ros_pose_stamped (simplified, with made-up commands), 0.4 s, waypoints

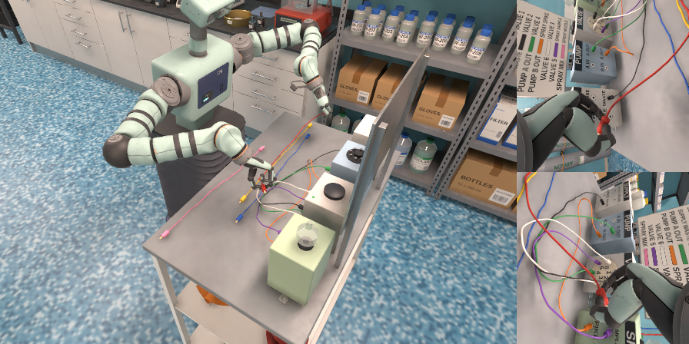R 533 -307 141, 36 -33 -87, 67 74 0, 3, tips 15 28 90, 16 49 91, 5 38 53. L 520 177 142, 33 36 -87, -73 68 1, 3, tips 15 -28 90, 15 -49 91, 6 -38 52. Base. Camera 888 -904 864, -39 62 -68, 84 55 1
right_pose: {position: {x: 0.5329, y: -0.3075, z: 0.1414}, orientation: {x: 0.348, y: 0.903, z: -0.092, w: 0.234}}
right_gripper: {position: 0.0031}
right_thumb: {thumb_x: 0.0153, thumb_y: 0.0278, thumb_z: 0.0899}
right_index: {index_x: 0.0156, index_y: 0.0490, index_z: 0.0913}
right_middle: {middle_x: 0.0054, middle_y: 0.0381, middle_z: 0.0527}
left_pose: {position: {x: 0.5197, y: 0.1774, z: 0.1421}, orientation: {x: -0.385, y: 0.888, z: 0.103, w: 0.230}}
left_gripper: {position: 0.0032}
left_thumb: {thumb_x: 0.0148, thumb_y: -0.0277, thumb_z: 0.0899}
left_index: {index_x: 0.0153, index_y: -0.0488, index_z: 0.0913}
left_middle: {middle_x: 0.0056, middle_y: -0.0382, middle_z: 0.0523}
base: {forward: 0.0000, left: 0.0000, turn_left: 0.000}

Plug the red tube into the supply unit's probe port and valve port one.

right_pose: {position: {x: 0.5407, y: -0.3048, z: 0.1374}, orientation: {x: 0.347, y: 0.904, z: -0.094, w: 0.231}}
right_gripper: {position: 0.0000}
right_thumb: {thumb_x: 0.0155, thumb_y: 0.0321, thumb_z: 0.0880}
right_index: {index_x: 0.0163, index_y: 0.0448, index_z: 0.0893}
right_middle: {middle_x: 0.0055, middle_y: 0.0369, middle_z: 0.0536}
left_pose: {position: {x: 0.5275, y: 0.1801, z: 0.1361}, orientation: {x: -0.388, y: 0.887, z: 0.103, w: 0.227}}
left_gripper: {position: 0.0000}
left_thumb: {thumb_x: 0.0153, thumb_y: -0.0324, thumb_z: 0.0880}
left_index: {index_x: 0.0163, index_y: -0.0437, index_z: 0.0886}
left_middle: {middle_x: 0.0056, middle_y: -0.0382, middle_z: 0.0522}
